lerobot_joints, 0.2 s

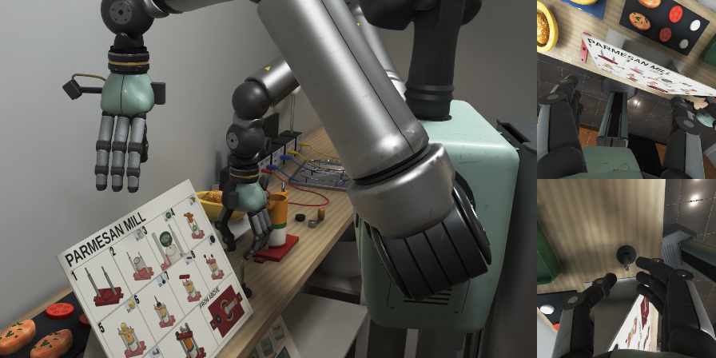R joints -11 121 -6 136 -56 9 -20, 334 -400 112, -1 1 -100, -94 34 1, 28, tips 0 -24 145, 23 22 147, 0 22 146, -23 22 146. L joints 149 -5 -123 84 -56 62 -89, 481 -62 377, 0 0 -100, 0 -100 0, 126, tips 0 76 145, 23 -74 147, 0 -74 147, -23 -74 147. Torso joints 752. Base. Camera 213 964 697, 5 -95 -30, -100 -7 5
{"right_j1.pos": -10.9, "right_j2.pos": 120.6, "right_j3.pos": -5.7, "right_j4.pos": 136.1, "right_j5.pos": -56.4, "right_j6.pos": 9.2, "right_j7.pos": -20.0, "right_grip.pos": 22, "right_thumb_x.pos": 0.0, "right_thumb_y.pos": -23.5, "right_thumb_z.pos": 144.7, "right_index_x.pos": 23.0, "right_index_y.pos": 21.8, "right_index_z.pos": 146.5, "right_middle_x.pos": 0.0, "right_middle_y.pos": 21.8, "right_middle_z.pos": 146.4, "right_ring_x.pos": -23.0, "right_ring_y.pos": 21.6, "right_ring_z.pos": 146.3, "left_j1.pos": 149.0, "left_j2.pos": -5.3, "left_j3.pos": -123.1, "left_j4.pos": 84.4, "left_j5.pos": -55.7, "left_j6.pos": 62.1, "left_j7.pos": -88.5, "left_grip.pos": 100, "left_thumb_x.pos": 0.0, "left_thumb_y.pos": 75.8, "left_thumb_z.pos": 144.9, "left_index_x.pos": 23.0, "left_index_y.pos": -74.1, "left_index_z.pos": 146.5, "left_middle_x.pos": 0.0, "left_middle_y.pos": -74.1, "left_middle_z.pos": 146.5, "left_ring_x.pos": -23.0, "left_ring_y.pos": -74.1, "left_ring_z.pos": 146.5, "t1.pos": 752.3, "forward.pos": 0.0, "left.pos": 0.0, "turn_left.pos": 0.0}

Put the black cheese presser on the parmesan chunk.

{"right_j1.pos": -17.6, "right_j2.pos": 119.4, "right_j3.pos": -3.5, "right_j4.pos": 133.3, "right_j5.pos": -55.3, "right_j6.pos": 8.6, "right_j7.pos": -20.8, "right_grip.pos": 23, "right_thumb_x.pos": 0.0, "right_thumb_y.pos": -23.9, "right_thumb_z.pos": 144.8, "right_index_x.pos": 23.0, "right_index_y.pos": 21.6, "right_index_z.pos": 146.7, "right_middle_x.pos": 0.0, "right_middle_y.pos": 21.9, "right_middle_z.pos": 146.3, "right_ring_x.pos": -23.0, "right_ring_y.pos": 21.4, "right_ring_z.pos": 146.5, "left_j1.pos": 149.0, "left_j2.pos": -5.4, "left_j3.pos": -123.2, "left_j4.pos": 84.3, "left_j5.pos": -55.7, "left_j6.pos": 62.1, "left_j7.pos": -88.5, "left_grip.pos": 100, "left_thumb_x.pos": 0.0, "left_thumb_y.pos": 75.8, "left_thumb_z.pos": 144.9, "left_index_x.pos": 23.0, "left_index_y.pos": -74.1, "left_index_z.pos": 146.5, "left_middle_x.pos": 0.0, "left_middle_y.pos": -74.1, "left_middle_z.pos": 146.5, "left_ring_x.pos": -23.0, "left_ring_y.pos": -74.1, "left_ring_z.pos": 146.5, "t1.pos": 752.2, "forward.pos": 0.0, "left.pos": 0.1, "turn_left.pos": 0.0}
